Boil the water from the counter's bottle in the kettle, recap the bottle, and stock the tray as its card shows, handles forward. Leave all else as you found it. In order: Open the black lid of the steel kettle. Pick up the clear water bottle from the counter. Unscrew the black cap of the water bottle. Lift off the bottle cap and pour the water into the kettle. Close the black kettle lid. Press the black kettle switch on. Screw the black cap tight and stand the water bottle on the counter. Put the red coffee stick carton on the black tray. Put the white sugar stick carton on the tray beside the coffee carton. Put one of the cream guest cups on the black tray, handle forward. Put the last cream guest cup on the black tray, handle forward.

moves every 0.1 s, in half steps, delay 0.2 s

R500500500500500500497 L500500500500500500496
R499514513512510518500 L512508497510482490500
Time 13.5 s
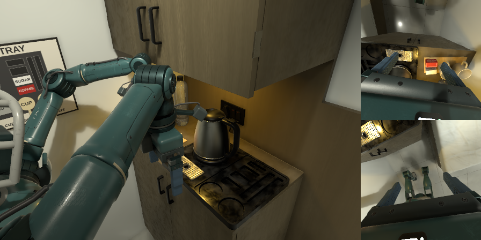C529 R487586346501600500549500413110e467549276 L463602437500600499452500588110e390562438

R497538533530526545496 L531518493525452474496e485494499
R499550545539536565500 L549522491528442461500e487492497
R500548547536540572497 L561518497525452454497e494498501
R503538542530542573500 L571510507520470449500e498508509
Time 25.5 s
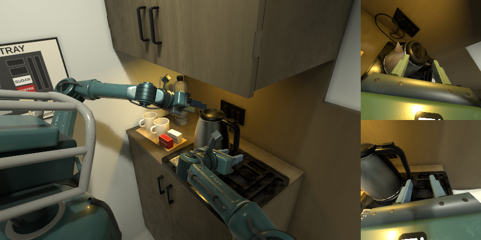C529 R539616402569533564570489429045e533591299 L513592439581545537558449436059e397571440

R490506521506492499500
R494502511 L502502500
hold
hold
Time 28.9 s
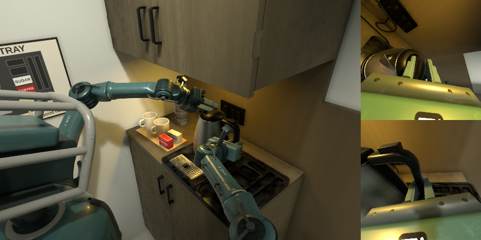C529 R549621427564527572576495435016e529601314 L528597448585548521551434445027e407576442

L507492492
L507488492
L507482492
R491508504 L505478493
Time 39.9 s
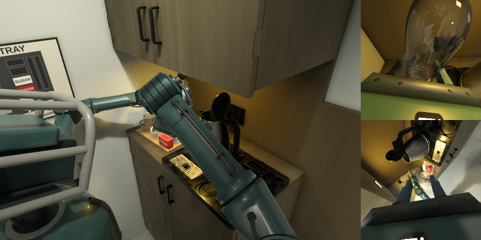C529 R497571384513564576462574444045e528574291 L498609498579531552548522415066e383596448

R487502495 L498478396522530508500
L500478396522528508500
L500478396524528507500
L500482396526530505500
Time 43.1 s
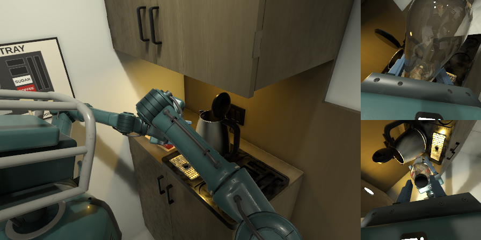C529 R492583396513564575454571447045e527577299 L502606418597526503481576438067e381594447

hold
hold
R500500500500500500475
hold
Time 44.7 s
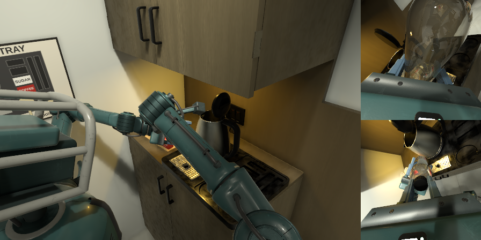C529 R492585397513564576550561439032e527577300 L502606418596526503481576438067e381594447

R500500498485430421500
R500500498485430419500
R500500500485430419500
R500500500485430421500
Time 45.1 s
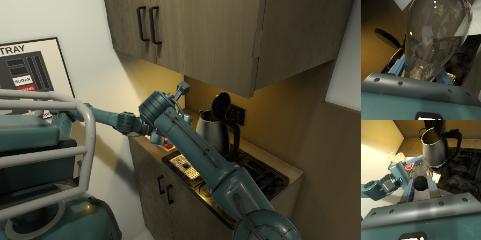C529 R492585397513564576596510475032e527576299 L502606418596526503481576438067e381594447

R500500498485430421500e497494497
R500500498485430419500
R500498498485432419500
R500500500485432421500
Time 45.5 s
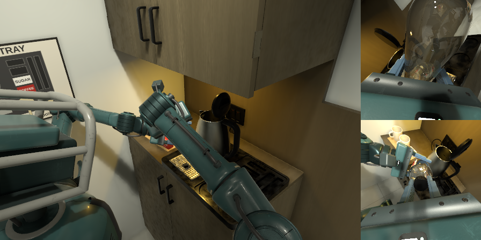C529 R492585397513564576589459520032e527576299 L502606418596526503481576438067e381594447

R500500500485430419500
R502500498485430419500e495492497
R502500498485432419500
R502498498485432419500
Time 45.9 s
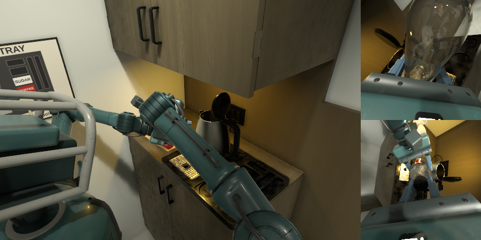C529 R492584397512564576521423561032e527576299 L502606418597526503481576438067e381594447

R502500500485432419500
R502500500485432419500
R500500498485432419500e496492499
R500498498485432419500
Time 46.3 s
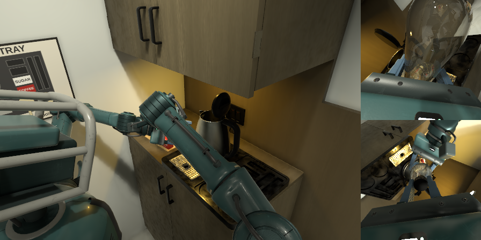C529 R492584397512564576454436561032e527575298 L502606418597526503481576438067e381594447

R502498498487432419500 L498498500504500499500
R502500500487432419500
R502498500487432419500
R502498500488436425500e497492497
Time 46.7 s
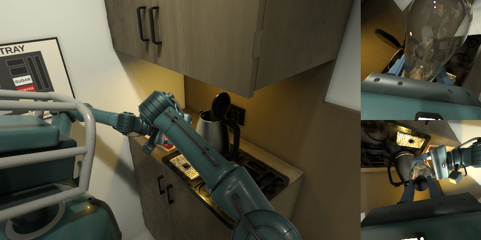C529 R492584397512564576405486527032e526575298 L502606418597526503482576438067e381595447

R502498500492460453500
hold
R500498500499498496500
hold
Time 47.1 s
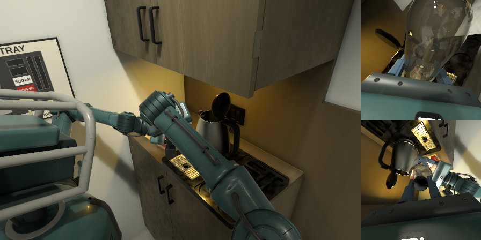C529 R492584397512564575408536485032e526574298 L502606418597526503482577438066e381594447

hold
R502498498502502500511
hold
hold
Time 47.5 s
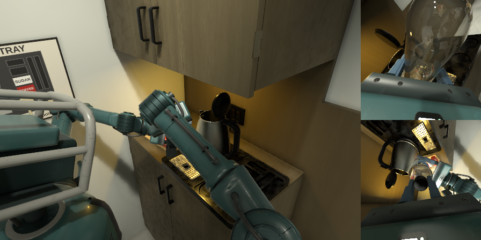C529 R492584397512565575408536484032e526574298 L502606418597526503481576438066e381594447

R498500500
R498500500501504504500
R498500500505528532500
R500500500511556563500
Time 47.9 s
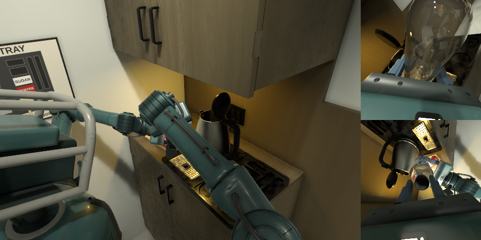C529 R492584397513564576408536485043e526574297 L502606418597526503481577439066e381595447

R500500500514568577500
R500500498515570579500
R500502498513570579500e500498498
R500502500513570579500
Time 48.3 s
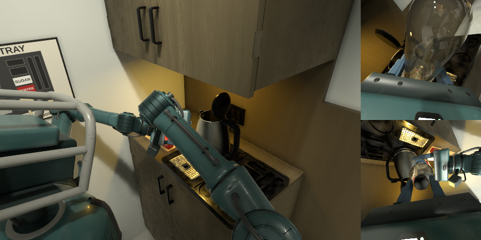C529 R492584397513564576404491525043e526574298 L502606418597526503481577439066e381595447

R500500500515570579500
R498500500515570579500
R500500498513570579500
R500498500513570581500e500498498
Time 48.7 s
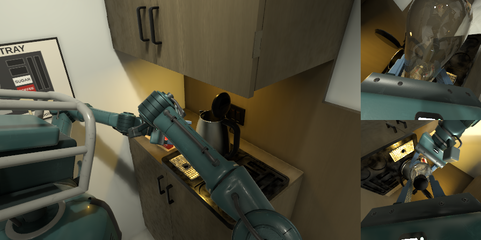C529 R492584397513564576449439560043e526574298 L502606418597526503482577439067e381594447

R498498500515570579500
R500500500515570579500
R500500498515568579500
R500500498512564575500
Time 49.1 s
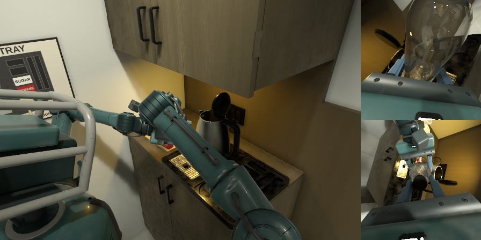C529 R492584397513564576525424560043e526574298 L502606418597526503482577439067e381594447

R500500500508542547500
R498500500503516516477
hold
hold
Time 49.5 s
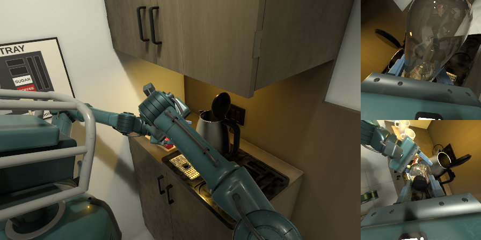C529 R492584397513564576573442537043e527575299 L502606418597526503482577439067e381594447

hold
R502498500499494494500
R500498500493470467500
R500498500489444439500e497494497
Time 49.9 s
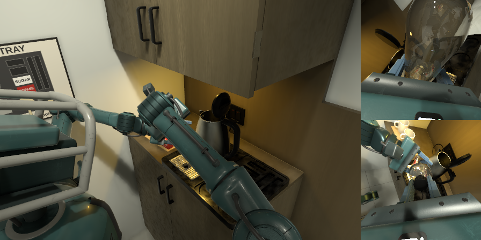C529 R492584397513564576573442536032e527575299 L502606418597526503482576438067e381594447

R500498500488432425500
R500500498487430421500
R500500498487430421500
R500500500485430421500
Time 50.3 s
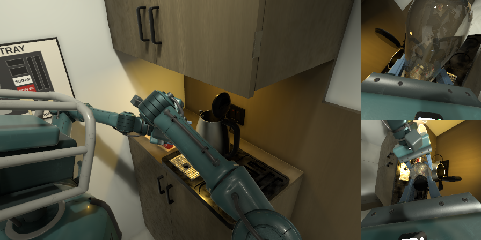C529 R492584397513564576521424561032e526575298 L502606418596526503482576438066e381594447

R500498500485430421500
R500498498485430421500e497494497
R500500498485430421500
R500500498485430421500
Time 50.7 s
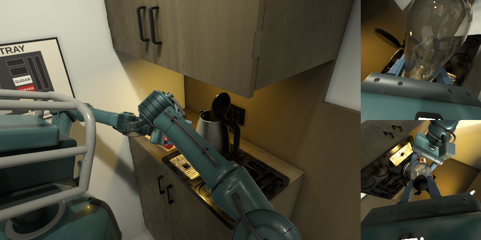C529 R492584397513564576446441559032e527575298 L502606418596526503481576438066e381594447

R500500500485430421500
R500500500485430419500e499496496
R500500498485430419500
R500500498486434425500
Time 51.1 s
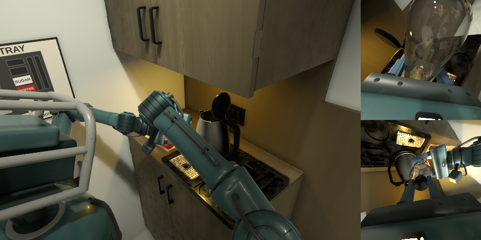C529 R492584397513564576403493522032e526575298 L502606418597526503481576438067e381594447

R500496498492460455500
R501496496497486484500
hold
R500498498
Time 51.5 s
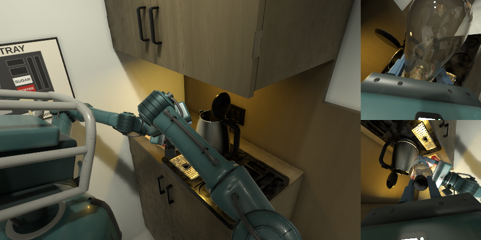C529 R492584397513564576408535486032e526574298 L502606418597526503481576438067e381594447

hold
hold
hold
R497486484
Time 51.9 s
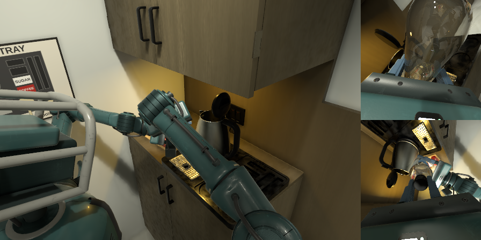C529 R492584396513564575408536485032e526574297 L502606418597526503481577439067e381594447

R495472466
R497470458503506505500
R505480456507518513500 L498496502
R516492452514536528500e507496447 L499490516502492500500
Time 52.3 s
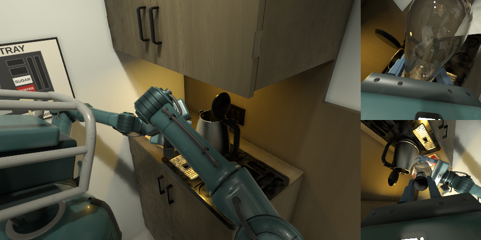C529 R491580391513564576408536485032e526573295 L502606418597526503482577439067e381595447

R527504445519550541500 L499480535504480501500
R534512441525560552500 L501464561507466503500
R539516443531564557500 L502454585509454502500e519464494
R540518446537564559500 L500448596509448502500e527456492
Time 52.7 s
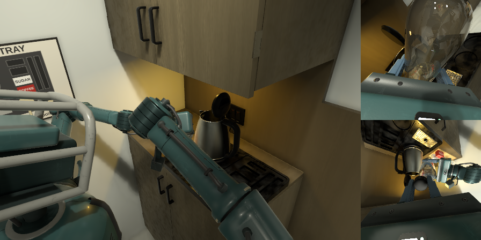C529 R496579380520559578402512516032e528572284 L502603424595527513487577438067e381594447

R539516455540562561500 L498446597509446502500e535456492
R541514471542558561500 L496448595511446502500e539454490
R543514491544556562500 L494450595510446500500
R546512513548556561500 L495456589510446500500
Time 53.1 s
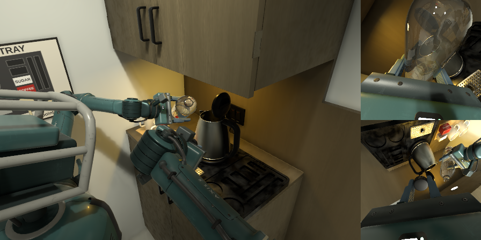C529 R504582370533548581425461553032e531578270 L502593444583527549509580441067e387586445

R548508533548554561500 L492470579512448499500
R550508553552552560500 L491500561513448501500
R551506567554550562500 L487528544513448501500e570474485
R550504573558544561500 L487552525513450501500
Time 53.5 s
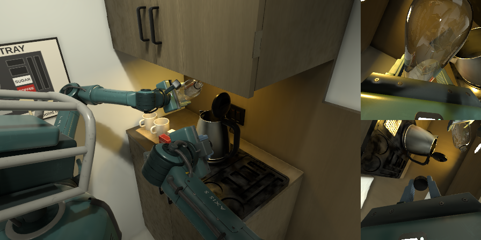C529 R513584373544539581470421554032e534583271 L501585461561524576528583452067e397577443

R548504570557540555500 L486560511515454503500
R530504543538524533500 L487548505516466509500
R509500514515508511500 L488524503516478515500
L490502502515490521500
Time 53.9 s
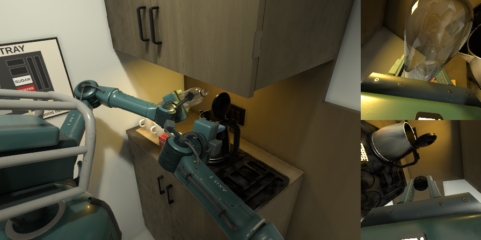C529 R525586389556527578527405514032e536591286 L498597468525516596541588475067e413574440

R498498498 L494492501514496526500
L498492500508500519500
L500496500502500508500
hold
